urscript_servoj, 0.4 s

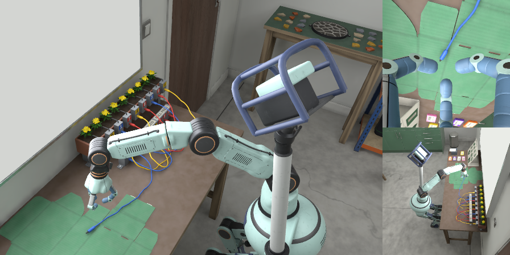R joints -34 43 52 -2 69 -128, 538 385 119, 5 12 -99, -95 31 0, 27, tips 0 -21 132, 19 11 132, -18 10 133. Torso joints 137. Base. Camera -53 1008 1228, 28 -70 -65, -90 -43 8
servoj([-0.5956, 0.7522, 0.9042, -0.0371, 1.2081, -2.2307])
rq_move(206)
set_thumb([0.000, -0.021, 0.132])
set_index([0.019, 0.011, 0.132])
set_middle([-0.018, 0.010, 0.133])
set_torso([0.137])
set_base([0.000, 0.000, 0.0000])

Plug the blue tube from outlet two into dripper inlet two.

servoj([-0.6005, 0.8511, 0.9550, -0.0408, 1.0563, -2.2194])
rq_move(205)
set_thumb([0.000, -0.022, 0.132])
set_middle([-0.019, 0.011, 0.133])
set_base([0.000, 0.000, 0.0001])
